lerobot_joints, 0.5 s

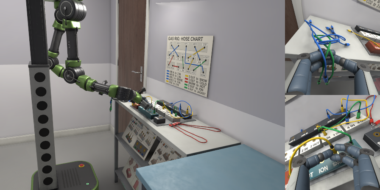R joints 44 -7 90 76 -75 30, 520 -405 921, 83 -10 -55, -27 -93 -24, 0, tips 0 -7 129, 12 12 133, -12 0 128. L joints -26 -26 94 113 -26 -6, 427 38 890, 90 -17 -40, -10 -98 19, 0, tips 0 4 129, 12 -2 131, -12 -3 130. Torso joints 744. Base. Camera -108 -1627 1334, 41 88 -24, 91 -41 3
{"right_j1.pos": 44.1, "right_j2.pos": -7.1, "right_j3.pos": 89.5, "right_j4.pos": 75.8, "right_j5.pos": -75.3, "right_j6.pos": 29.7, "right_grip.pos": 0, "right_thumb_x.pos": 0.0, "right_thumb_y.pos": -7.0, "right_thumb_z.pos": 129.0, "right_index_x.pos": 11.5, "right_index_y.pos": 12.5, "right_index_z.pos": 132.9, "right_middle_x.pos": -11.5, "right_middle_y.pos": 0.1, "right_middle_z.pos": 128.0, "left_j1.pos": -26.4, "left_j2.pos": -26.3, "left_j3.pos": 93.6, "left_j4.pos": 113.4, "left_j5.pos": -25.8, "left_j6.pos": -6.2, "left_grip.pos": 0, "left_thumb_x.pos": 0.0, "left_thumb_y.pos": 3.6, "left_thumb_z.pos": 129.1, "left_index_x.pos": 11.5, "left_index_y.pos": -2.3, "left_index_z.pos": 130.7, "left_middle_x.pos": -11.5, "left_middle_y.pos": -2.6, "left_middle_z.pos": 130.5, "t1.pos": 744.4, "forward.pos": 0.0, "left.pos": 0.0, "turn_left.pos": 0.0}

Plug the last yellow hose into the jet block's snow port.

{"right_j1.pos": 43.2, "right_j2.pos": -5.9, "right_j3.pos": 85.9, "right_j4.pos": 76.4, "right_j5.pos": -73.8, "right_j6.pos": 27.5, "right_grip.pos": 0, "right_thumb_x.pos": 0.0, "right_thumb_y.pos": 1.9, "right_thumb_z.pos": 123.7, "right_index_x.pos": 11.5, "right_index_y.pos": -0.6, "right_index_z.pos": 125.7, "right_middle_x.pos": -11.5, "right_middle_y.pos": -1.9, "right_middle_z.pos": 126.7, "left_j1.pos": -26.4, "left_j2.pos": -26.3, "left_j3.pos": 93.7, "left_j4.pos": 113.4, "left_j5.pos": -25.8, "left_j6.pos": -6.1, "left_grip.pos": 0, "left_thumb_x.pos": 0.0, "left_thumb_y.pos": -2.7, "left_thumb_z.pos": 124.9, "left_index_x.pos": 11.5, "left_index_y.pos": 3.3, "left_index_z.pos": 127.3, "left_middle_x.pos": -11.5, "left_middle_y.pos": 2.7, "left_middle_z.pos": 127.9, "t1.pos": 744.5, "forward.pos": -0.1, "left.pos": 0.0, "turn_left.pos": 0.0}
